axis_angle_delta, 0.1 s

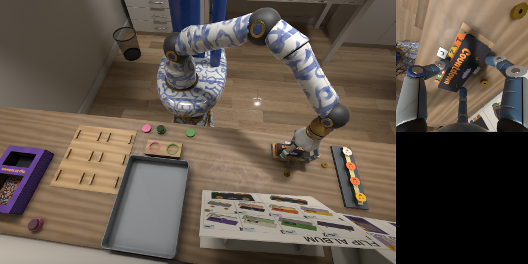R 353 511 47, 1 0 -100, 100 -1 1, 82, tips 0 -35 147, 47 30 146, -47 30 147. Base. Camera 682 167 746, -47 -8 -88, -12 99 -2

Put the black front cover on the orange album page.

position: 0.1 0.0 1.3; gripper: 9.2; thumb: 0.0 -0.7 -0.1; index: 0.6 0.3 0.0; middle: -0.6 0.3 0.0
base: 0.0 0.0 0.0
